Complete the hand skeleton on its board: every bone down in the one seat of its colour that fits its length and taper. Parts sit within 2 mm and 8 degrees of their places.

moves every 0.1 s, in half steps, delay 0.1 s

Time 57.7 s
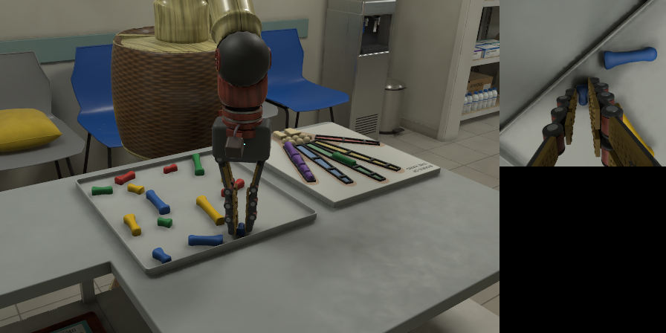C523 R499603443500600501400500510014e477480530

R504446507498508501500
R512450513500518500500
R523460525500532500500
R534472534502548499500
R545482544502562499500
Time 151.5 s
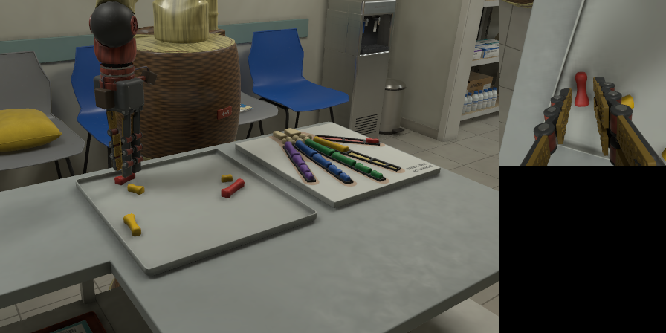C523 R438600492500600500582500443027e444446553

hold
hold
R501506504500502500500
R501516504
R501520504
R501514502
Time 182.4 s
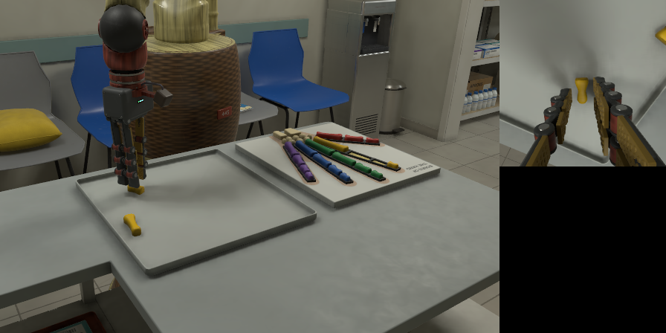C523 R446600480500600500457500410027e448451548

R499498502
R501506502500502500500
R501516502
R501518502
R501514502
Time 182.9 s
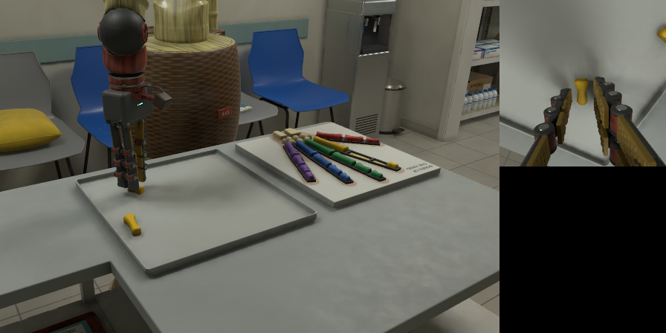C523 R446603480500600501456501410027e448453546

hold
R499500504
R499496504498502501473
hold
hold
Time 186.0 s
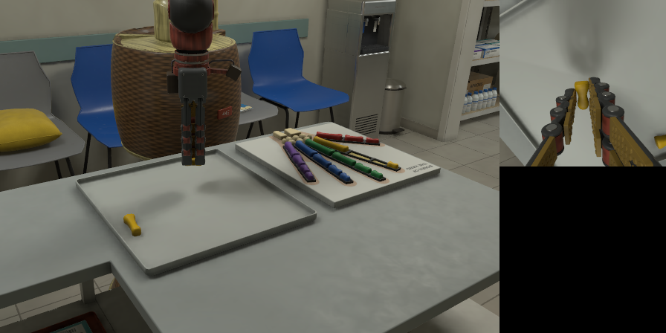C523 R480592489499600500526500403015e468443556

R602496533501436498500
R604498532502436499500
R604498532500436500500
R604498532499436498500
R603496530499436498500
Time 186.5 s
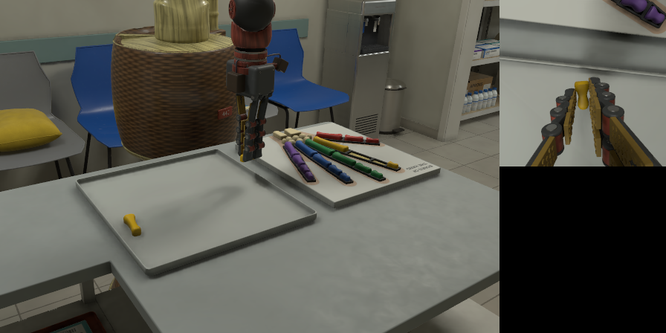C523 R507592496499600500575501434015e483444560

R601496531499436498500
R601496531499436498500
R603496530501436498500
R603496530502436499500
R604498532500436500500
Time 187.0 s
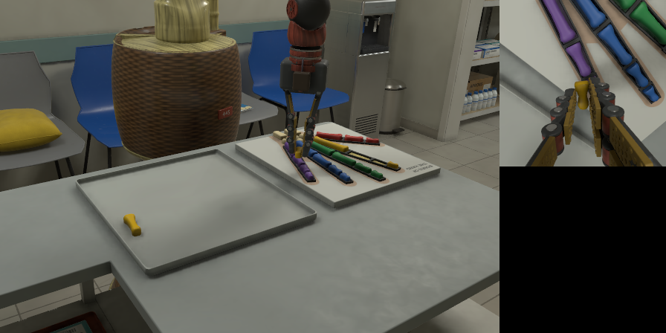C523 R534592503500600500599501487015e497447564

R602500533499436498500
R601502531499436498500
R601506531499438498500
R597510530499440498500
R583512525499446498500
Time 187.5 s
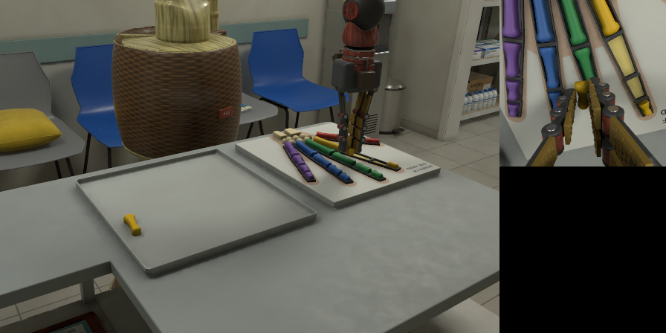C523 R562594511499600500590501544015e511453568

R567512519499456498500
R545508513501472498500
R525504510501482498500
R509500504
hold
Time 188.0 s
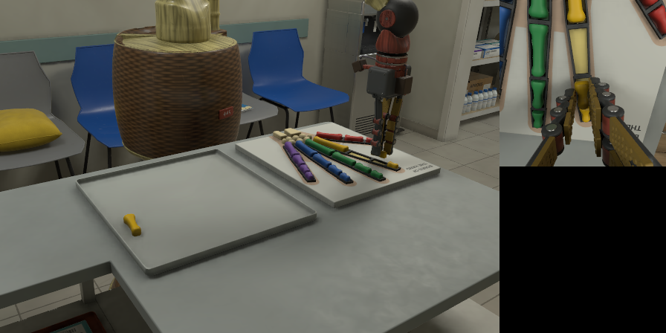C523 R576597515500600500572500569015e518458569

hold
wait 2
R498496499
hold
R496496499
hold
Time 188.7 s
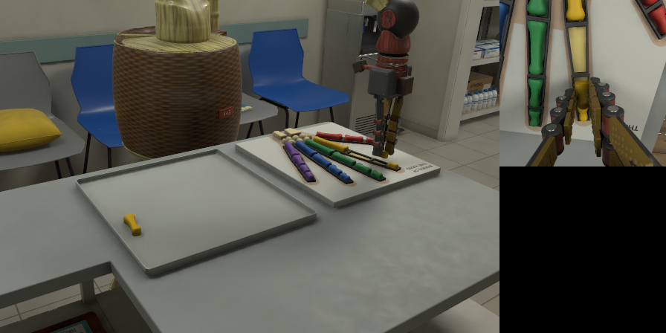C523 R576597515500600500572500569015e518458569

hold
hold
R498506501
R498514501
R498518501
R498512499
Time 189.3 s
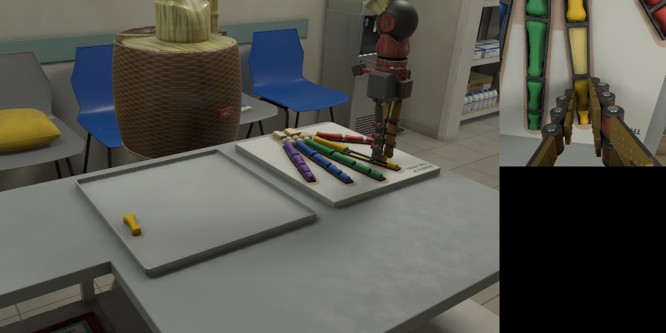C523 R576600514500600500572500569015e518460568

R496508501
R496504501498500501510
R498500501500500500508
R498498501500500500500
hold
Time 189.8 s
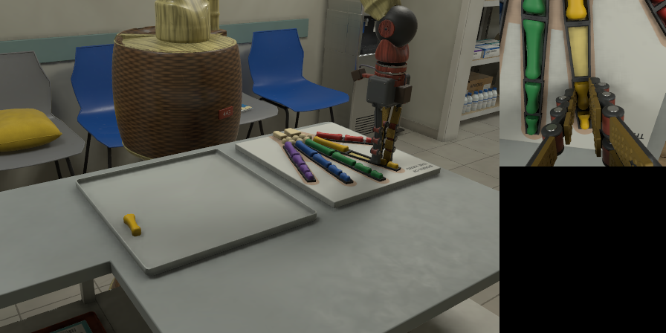C523 R575602514500600500572500569018e519461567

hold
hold
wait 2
R499484502
R496470501500500500503
R488460495
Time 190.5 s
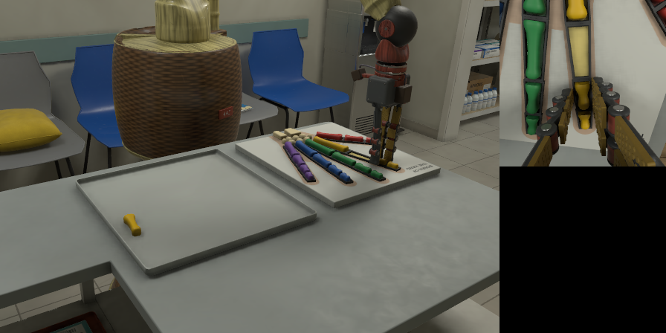C523 R575600514500600500572500569024e518459568

R476462486500502500500
R453470473500504500500
R434478462500504500500
R415488452500506500500
R404492445500506500500
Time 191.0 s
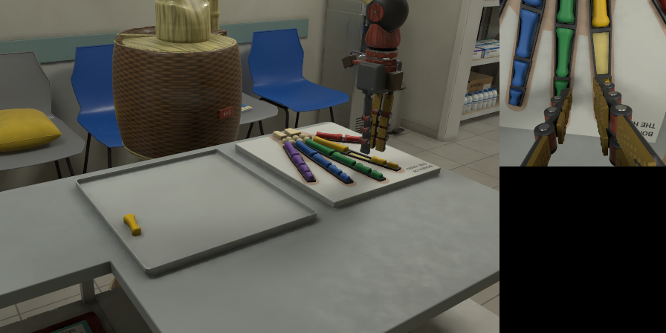C523 R565593508500600500574500567027e509453566

R398496442500508500500
R400496444500508500500
R401496446501506502500
R400496444499506502500
R400496444499508502500
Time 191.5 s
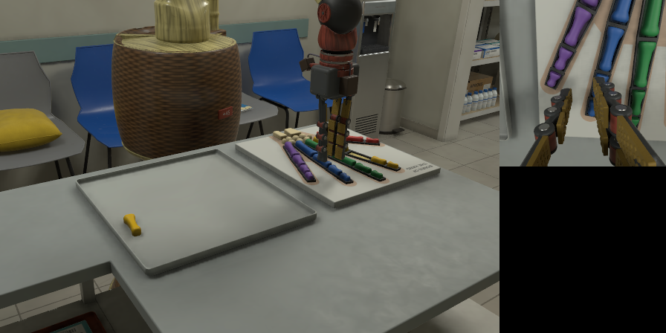C523 R538593493501600501578499563027e496452558

R403496445498508501500
R403496445498506501500
R401496446499506502500
R401496446501508502500
R403496445501508502500
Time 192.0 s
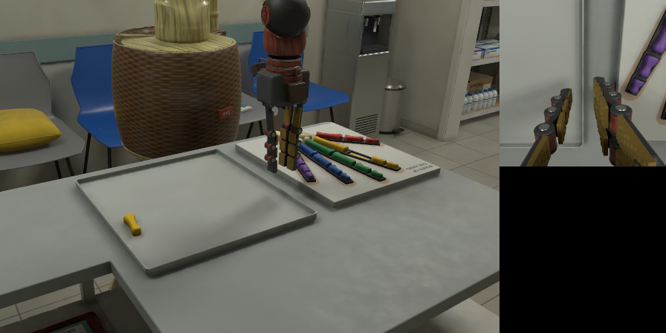C523 R512592478500600500582499557027e482453550

R403498445498506501500
R403496445498506501500
R401496448499508502500
R403496445499508502500
R403502447499506502500
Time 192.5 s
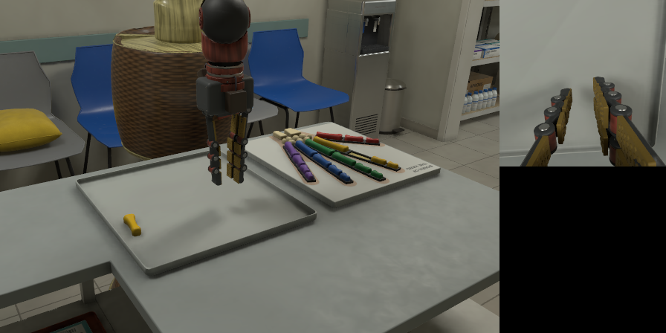C523 R486592464501600501586499552027e468457542

R403506447498506501500
R403512447498508501500
R406518449498508501500
R418522458499506502500
R435520466499504502500
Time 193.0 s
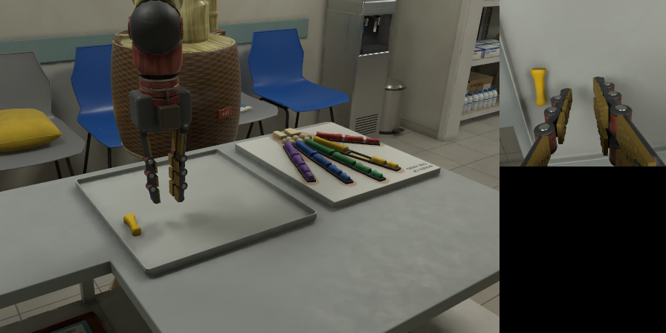C523 R461597449501600501589499546027e455467534

R457514478
R474508486498502501500
R488500495
hold
hold
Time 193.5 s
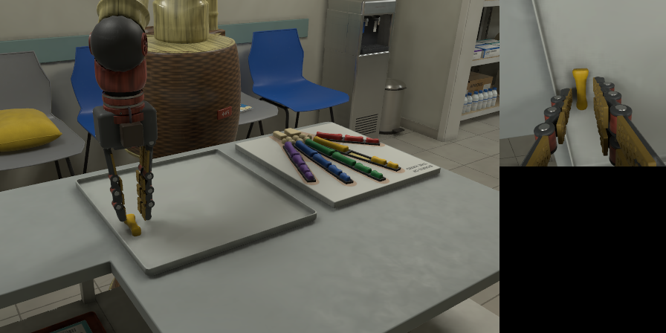C523 R452600444500600500590499544027e452472531

hold
hold
hold
R503496505
hold
hold
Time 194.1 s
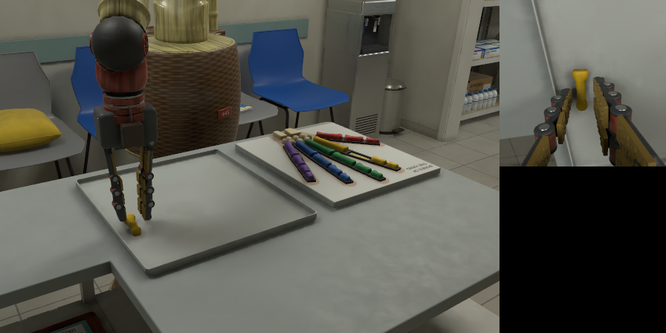C523 R453600445500600500590500544027e452471532

hold
R499506502
R497516503
R497518503
R499512502
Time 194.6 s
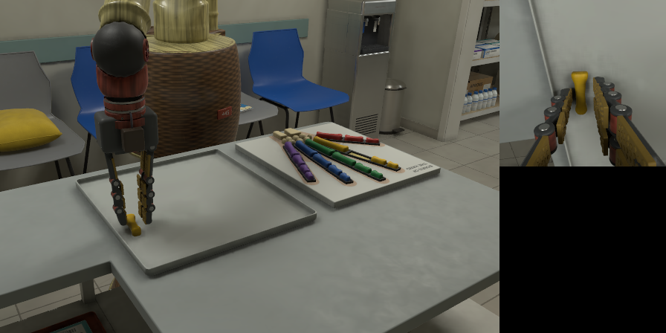C523 R452603445500600500590500544027e452474531

R501504502
hold
hold
R499496504500502500474
hold
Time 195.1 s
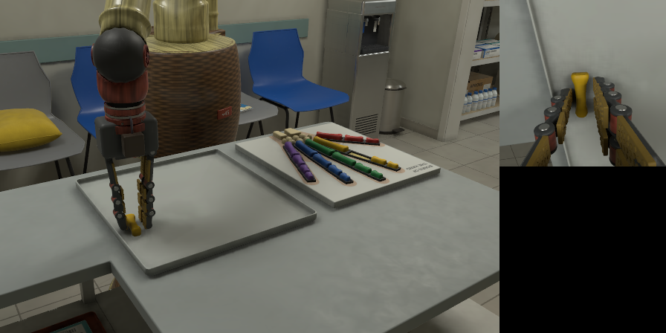C523 R452604445500600500590500544027e452474530

hold
hold
hold
hold
hold
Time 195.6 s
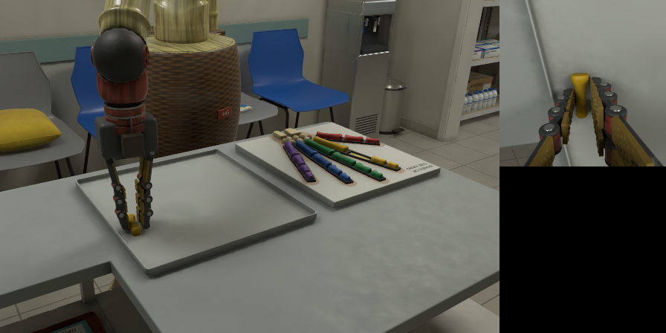C523 R452604445500600500590500544016e452474530

hold
hold
hold
hold
hold
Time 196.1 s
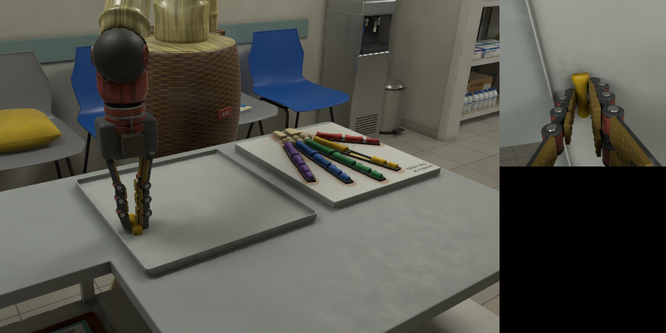C523 R452604445500600500590500544015e452474530

R501476502
R501458504
R508446508498498501500
R522452519500498500500
R542460532500496500500
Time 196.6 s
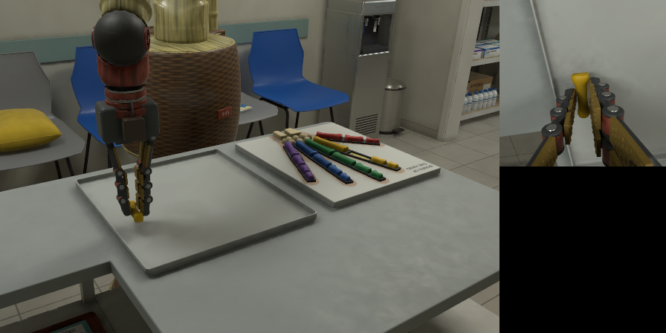C523 R454596446500600499590500544015e453467534

R561472544502496499500
R577482556502494499500
R585490564500494500500
R590492567500494500500
R591496569502494499500
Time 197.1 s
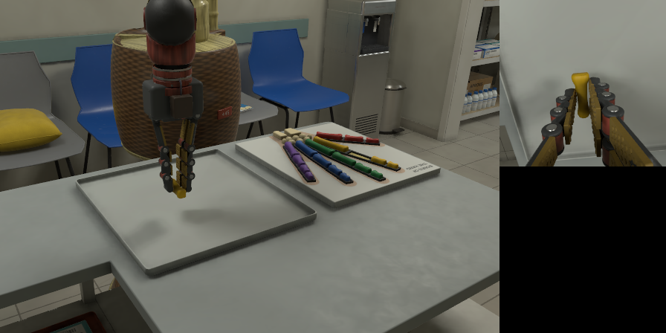C523 R475592460500600499587501549015e464457542

R590496567502494499500
R588496566501494498500
R590494565501492498500
R590496567501492498500
R590496567500494500500
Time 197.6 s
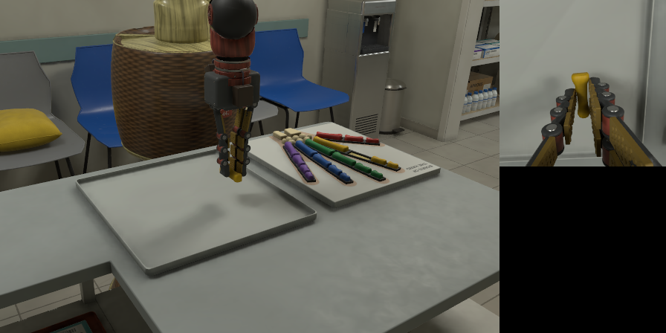C523 R499592477500600500584500554015e476451550

R590496567500494500500
R590496567502494499500
R590496567501492498500
R590496567501492498500
R588496567499494498500
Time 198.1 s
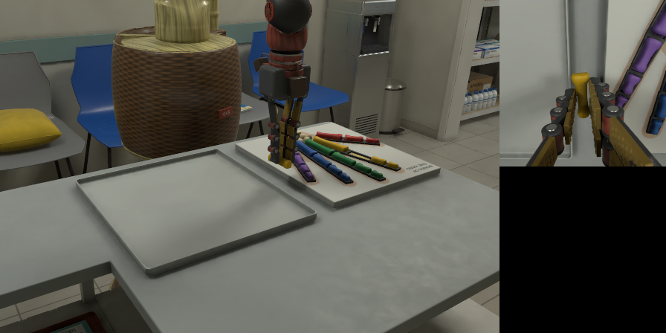C523 R523592494499600500580500559015e489448559

R590496567499494498500
R590496567501494498500
R590500567502494499500
R590504567502494499500
R588508567502492499500
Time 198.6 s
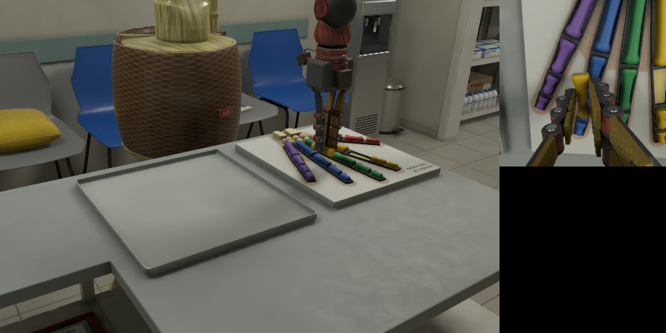C523 R547593510499600500577501564015e502448567

R585510564499492498500
R573512555499494498500
R557512545501496498500
R539510529
R523504517
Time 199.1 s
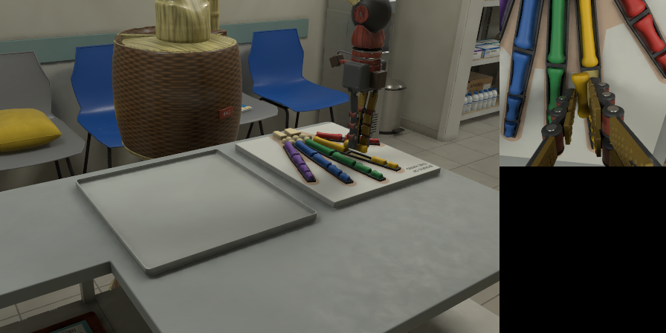C523 R565596523499600500574500567015e513451573

R508500508
hold
hold
hold
hold
hold
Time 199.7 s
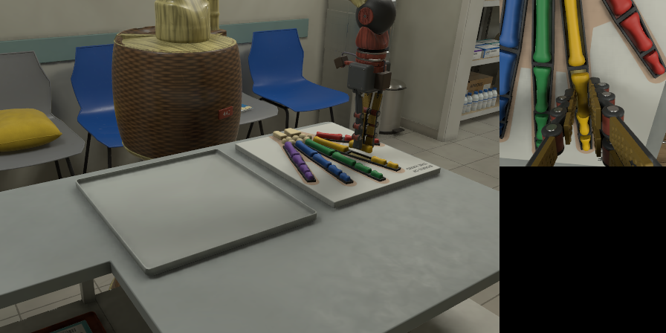C523 R567597524500600500574500567015e513452573

R496498499
R495498497
hold
Re511500493
hold
hold
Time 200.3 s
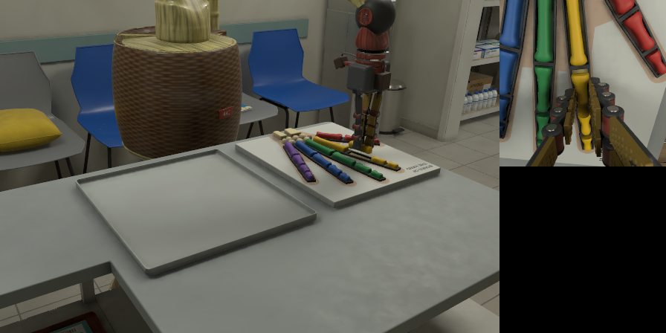C523 R566597524500600500574500567015e513451573

R498504501500498500500
R496514501
R496518501
R498512501
R498506501
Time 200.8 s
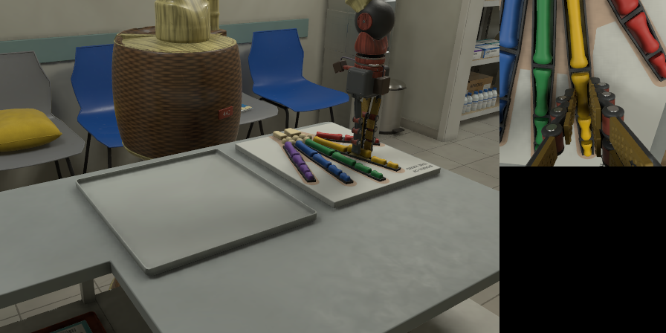C523 R566600524500600500573500568015e514453572

R498504501500500500510
R498502501500500500508
R498498501
hold
hold
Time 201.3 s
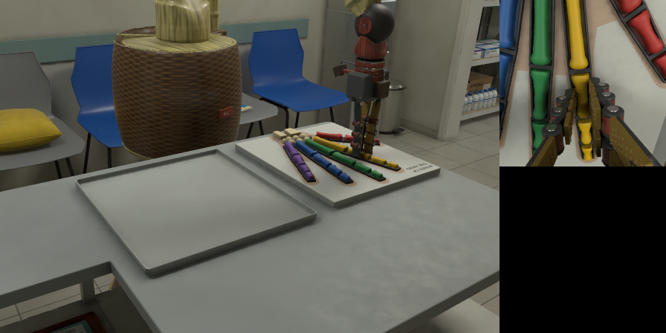C523 R566602524500600500573500568015e515454571

hold
hold
hold
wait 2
R496482501
R496464501500500500537
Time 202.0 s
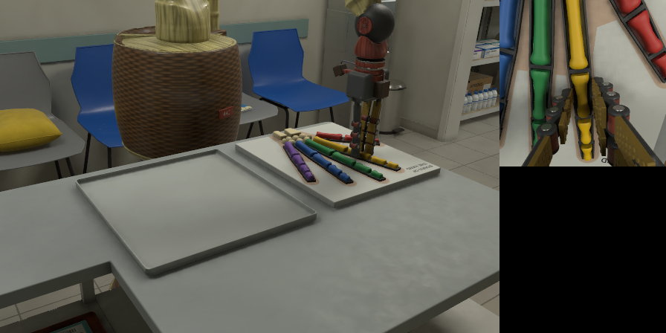C523 R566601524500600501573500568023e514453572

R493440498
R486424493
R476412486
R468412482
R464428481500500500500
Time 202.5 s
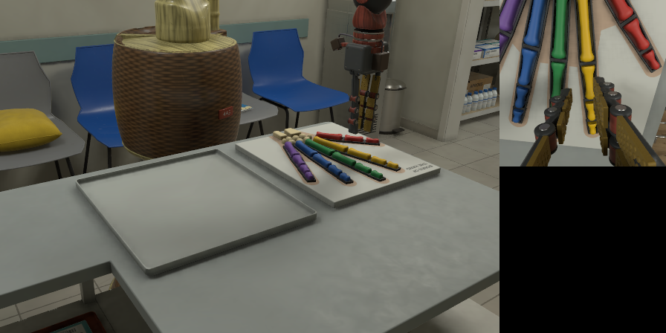C523 R562582521500600500573500568033e506442576

R466450482
R478474487
hold
hold
hold
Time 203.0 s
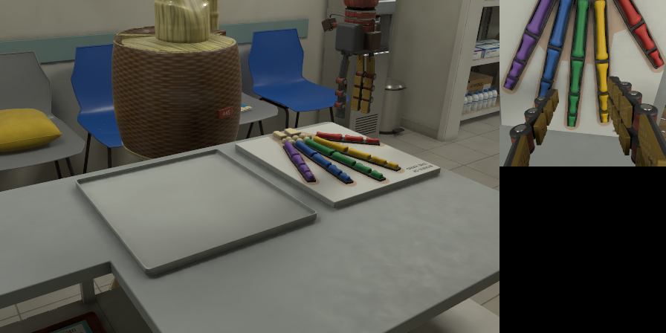C523 R558576519500600500573500568060e502438577

hold
hold
R497496503
R497496503
hold
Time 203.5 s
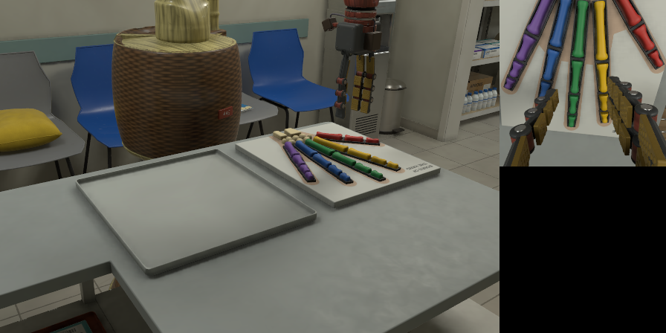C523 R557575519500600500573500568060e502438577

hold
R498496501
hold
hold
hold
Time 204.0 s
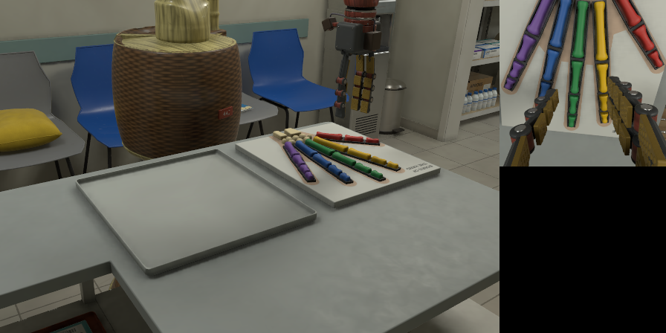C523 R557575519500600500573500568060e502438577

hold
hold
hold
hold
hold
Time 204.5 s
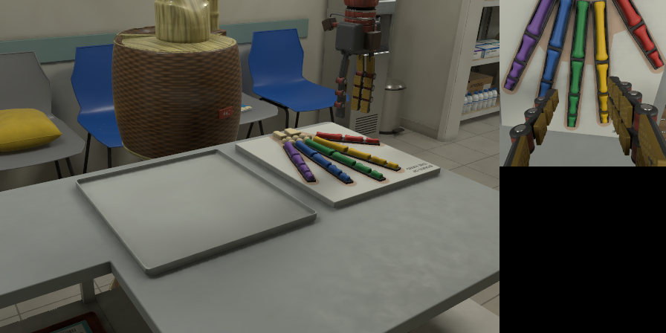C523 R557575519500600500573500568060e502438577

done
